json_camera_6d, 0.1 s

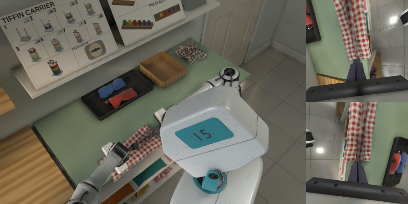R 23 147 1340, -27 39 88, -59 -79 16, 2. L -194 282 1213, -27 38 89, 59 79 -16, 2. Base. Camera 1942, 0 -67 -74
{"right": {"position": [0.023, 0.147, 1.340], "rotation": [-0.758, 0.480, -0.441, -0.594, -0.788, 0.164], "gripper": 0.002}, "left": {"position": [-0.194, 0.282, 1.213], "rotation": [0.760, -0.483, 0.435, 0.592, 0.790, -0.158], "gripper": 0.002}, "base": [0.000, 0.000, 0.000]}

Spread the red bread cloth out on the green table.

{"right": {"position": [0.028, 0.158, 1.345], "rotation": [-0.758, 0.480, -0.440, -0.597, -0.783, 0.175], "gripper": 0.000}, "left": {"position": [-0.190, 0.295, 1.218], "rotation": [0.759, -0.478, 0.441, 0.594, 0.786, -0.171], "gripper": 0.000}, "base": [0.000, 0.000, 0.000]}
